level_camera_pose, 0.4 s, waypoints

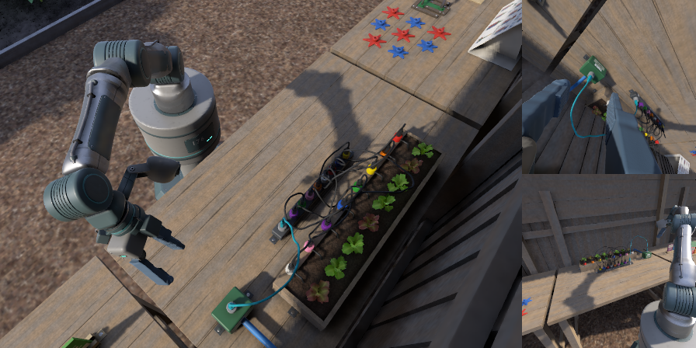R -194 695 225, 43 90 -7, 14 1 99, 60. Base. Camera 987, -1 86 51, 100 1 0
R451674306543590493514501599060 B500500500

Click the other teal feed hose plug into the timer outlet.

R451673307543590494512501599060
